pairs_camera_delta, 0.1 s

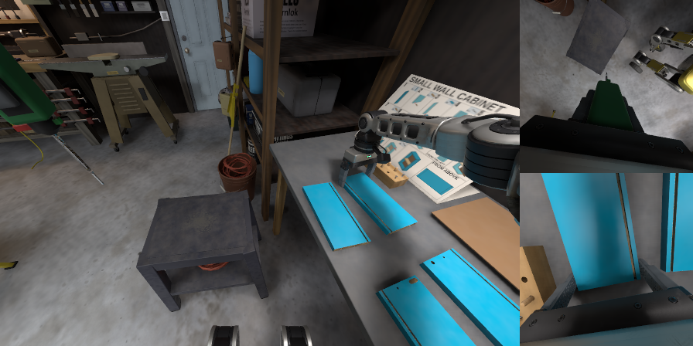R 341 22 622, 5 82 56, -95 22 -24, 105. L -326 -108 226, -1 71 70, 43 63 -64, 42. Base. Head 0 44. Camera 463, 0 -72 -70

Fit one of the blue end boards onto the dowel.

R: position x=+1 y=-7 z=-10 rotation rx=+3.5 ry=-0.7 rz=+0.7 grip=-10 | L: position x=+0 y=-1 z=-1 grip=-10 | base forward=+0 left=+0 turn_left=+0.0
